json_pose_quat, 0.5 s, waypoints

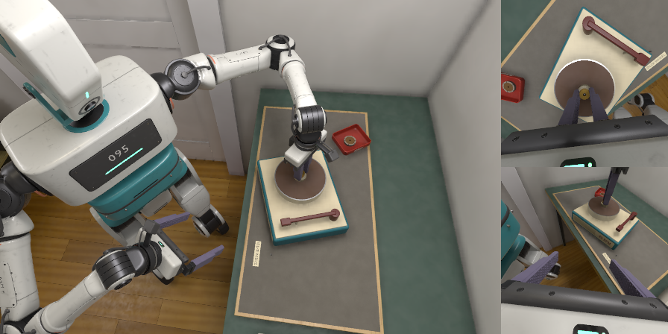R 328 35 167, -4 71 -71, 100 6 0, 128. L 380 381 132, 0 0 -100, 9 -100 0, 23. Base. Camera 642 -14 963, -40 31 -86, 68 73 -6
{"right": {"position": [0.328, 0.035, 0.167], "rotation": [0.279, -0.636, -0.671, -0.261], "gripper": 0.128}, "left": {"position": [0.380, 0.381, 0.132], "rotation": [0.001, -0.999, -0.044, 0.000], "gripper": 0.023}, "base": [0.000, 0.000, 0.000]}

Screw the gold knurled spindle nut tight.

{"right": {"rotation": [0.279, -0.636, -0.671, -0.262]}, "left": {"position": [0.380, 0.383, 0.132], "rotation": [0.001, -0.991, 0.133, -0.001], "gripper": 0.000}}
